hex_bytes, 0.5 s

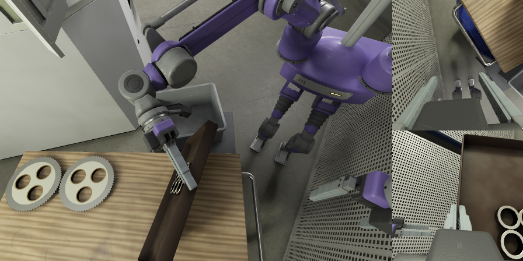R -32 397 82, 48 31 -82, -37 92 13, 4. L 253 391 30, 0 100 0, -85 0 53, 80. Camera 1402, -4 89 46, 100 5 0

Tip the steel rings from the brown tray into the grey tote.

5E373C3277FCA5D918FFF800800800800800800000
